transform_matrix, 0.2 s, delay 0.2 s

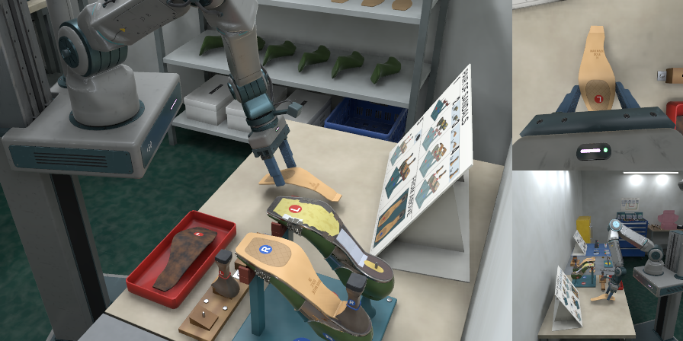R 457 6 63, 37 -12 -92, -24 -97 3, 67. Camera 567 -1048 793, -14 81 -56, 99 14 -3
matrix: 0.898 -0.238 0.369 0.457 -0.207 -0.971 -0.123 0.006 0.388 0.034 -0.921 0.063; gripper: 0.067

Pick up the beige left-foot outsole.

matrix: 0.920 -0.237 0.312 0.470 -0.214 -0.971 -0.106 -0.055 0.329 0.031 -0.944 0.134; gripper: 0.064
